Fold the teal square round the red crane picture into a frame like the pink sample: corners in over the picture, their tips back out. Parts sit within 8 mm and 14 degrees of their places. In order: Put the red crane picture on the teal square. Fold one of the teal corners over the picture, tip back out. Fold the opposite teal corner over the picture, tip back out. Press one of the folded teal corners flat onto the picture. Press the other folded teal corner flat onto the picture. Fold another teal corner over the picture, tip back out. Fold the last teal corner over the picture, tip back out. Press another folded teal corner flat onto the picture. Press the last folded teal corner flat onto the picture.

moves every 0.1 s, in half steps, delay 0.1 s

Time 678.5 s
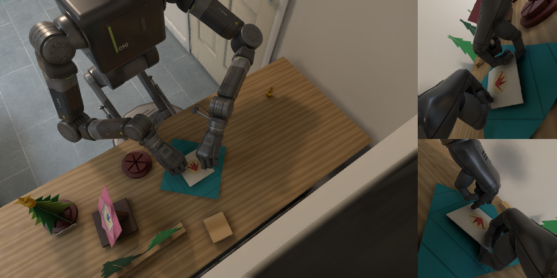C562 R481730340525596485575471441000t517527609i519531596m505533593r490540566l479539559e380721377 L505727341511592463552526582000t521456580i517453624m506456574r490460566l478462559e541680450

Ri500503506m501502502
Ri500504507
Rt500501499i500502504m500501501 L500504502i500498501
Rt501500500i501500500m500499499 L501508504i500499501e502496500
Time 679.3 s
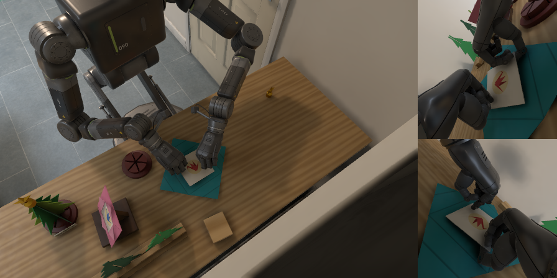C562 R481730340525596485575471441000t517524610i519532597m506534593r490540566l479539559e380721377 L505728341511592463552527581000t521456580i517453624m506456574r490460566l478462559e541680450

R481486515t499495497i501521508m499503493 L501524504i500498500
R479476515t498490497i500528509m500507485 L501526504i499495502
R473468500500498502500t497485505i498533507m501507486 L500520502i499500500
R465464471499494506500t499489508i497524503m501504494 Li500501500
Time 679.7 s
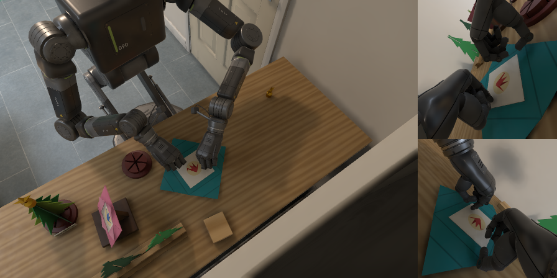C562 R477726343525596485575471441021t516514609i520560607m506539579r490540566l479539559e376721378 L505729342511592462552527581000t521456580i517452625m506456574r490460566l478462559e541680450

R453466437498488509500t499496504i496517501m500503496
R446476416498484511500t499502499i497509500m500503497 Li500499500
R442488409498482511500t500504495
R445490410498484511500t501504495
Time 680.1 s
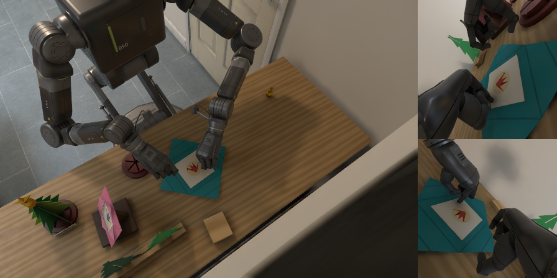C562 R468721331521597486581475448034t514511613i516576608m506543575r490540566l479539559e370715368 L504728341511592462552527581000t521456580i517453624m506456574r490460566l478462559e541680450

R454492422498486509500t502504495i500501500 Li499496501
R466492440497490507500t501503496 Li499495502
R479494464499494504500t500502498
R490496484
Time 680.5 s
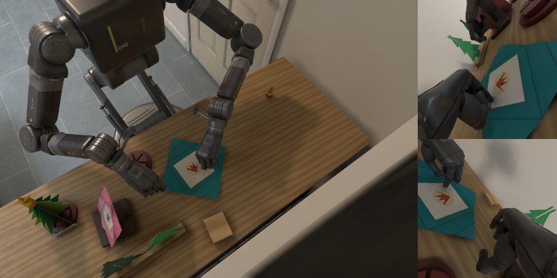C562 R459720317517598486587479455030t516516607i516577607m506543575r490540566l479539559e360705357 L504729341511592462552527581000t521456580i517453624m506456574r490460566l478462559e541680450

Li500499500
hold
hold
hold
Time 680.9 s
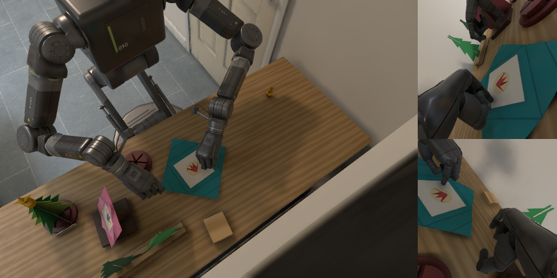C562 R458719316516598486587479456030t516516607i516578607m506543574r490540566l479539559e360704356 L504728341511592462552527581000t521456580i517453624m506456574r490460566l478462559e541680450

hold
R504502501
hold
Li500500501
Li500501500
Li500502499
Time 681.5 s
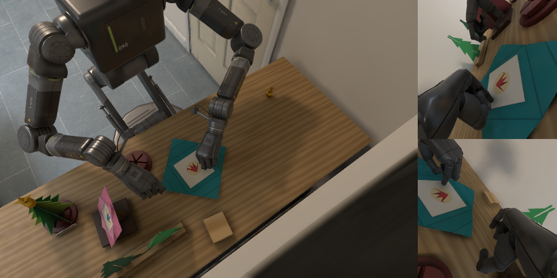C562 R459720317516598486587479456030t516516607i516578607m506543574r490540566l479539559e360704356 L504728341511592462552527581000t521456580i517453624m506456574r490460566l478462559e541680450

Li500500499
Rt504502501i500503502m500500501
Rt527516504i500519507m499499515r500499505l500500501 Li500501499
Rt547536497i502540505m497529545r498509535l499500516
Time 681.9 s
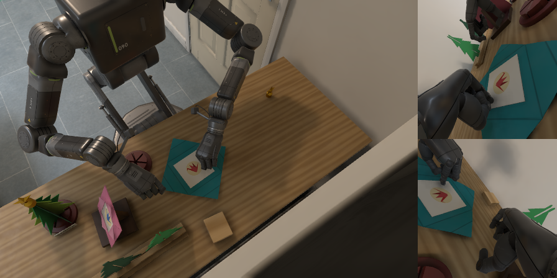C562 R459720316516598486587479456029t523519609i516583611m506543578r490540567l479539560e360704356 L504729341511592462552527581000t521456580i518455624m506456574r490460566l478462559e541680450

Rt549555483i505555491m497582544r493551554l492521540
Rt526563469i508541488m499602514r492596531l482564537 Li500498500
Rt498556467i509525485m501578486r494595497l481580511
Rt485536478i506510492r499558477l487562486 Li500497501
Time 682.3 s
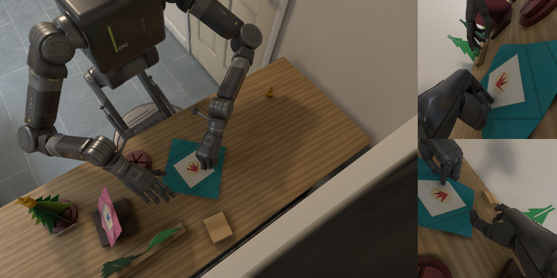C562 R459720316516598486587479456040t573578589i522636604m503630620r482609620l467578605e360704356 L504729341511592462552527581000t521456580i518455624m506456574r490460566l478462559e541680450

Rt491514491i502501499m500508494l496525484 Li500499500
Rt494496505i494478518m499483510r501495503l500505495
Rt493479513i491445530m499429515r502451521l502482512
Rt482465513i492418522m501402482r505409501l511439511
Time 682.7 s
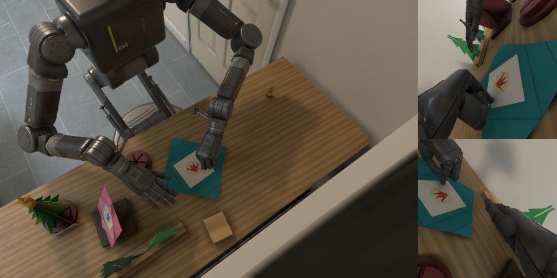C562 R459720316516598486587479456011t558595582i520620617m503623621r483629610l460617591e360704356 L504729341511592462552527581000t521456580i518454624m506456574r490460566l478462559e541680450

R502500500t471456503i497432509m503422459r507410463l517422482
Rt471463494m502464453r506447451l514441462
Rt480476496r503485467l510478462
Rt489488498i500496499m500499492
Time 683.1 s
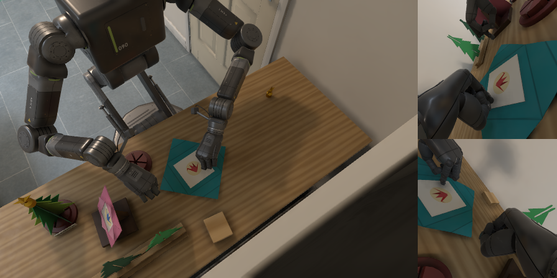C562 R459720316516598486587479456000t527549583i517554626m506544576r490540573l477538567e360704356 L504729341511592462552527581000t521456580i518454624m506456574r490460566l478462559e541680450

Rt496497498i500497499m500500498r500500494l501500493 Li500499501
R500506500t498498499i500497499
R500520502t498499497i500496499 Li499497501
R500536502 Li499496501
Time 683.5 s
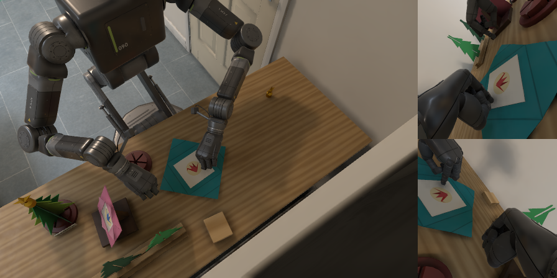C562 R459721316516598486587479456000t522545582i517550625m506544575r490540567l478538560e360705357 L504728341511592462552527581000t521456580i517453624m506456574r490460566l478462559e541680450

R502542502500498500500r500500499 Li500497501
R502538500t500499500
R505532503 Li499496501
R512520508 Li499497501
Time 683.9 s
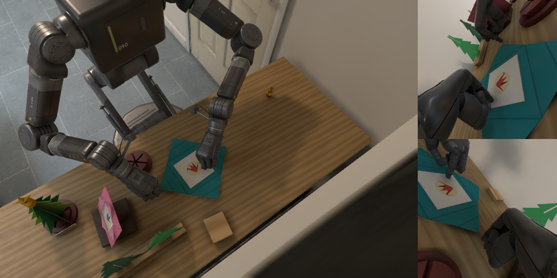C562 R459728317517598486587479456000t521544580i517548625m506544574r490540566l478538560e359706359 L504728341511592462552527581000t521456580i517453624m506456574r490460566l478462559e541680450

R522510515
R530506522500500502500 Li499496501
R537504526 Li500498500
R544500531 Li500499500
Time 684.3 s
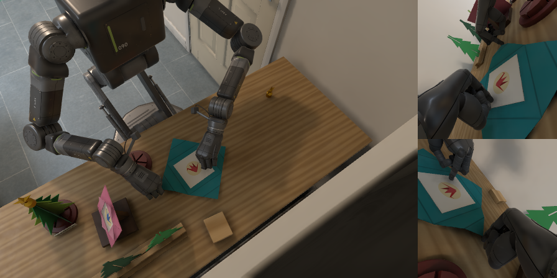C562 R463729320517598485587479456000t521544580i517547624m506544574r490540566l478538560e363709361 L504728341511592462552527581000t521456580i517452624m506456574r490460566l478462559e541680450

R551492535 Li499494502
R556484539i500502501 Li499493502
R560476540 Li500498501
R558482538 Li499495501
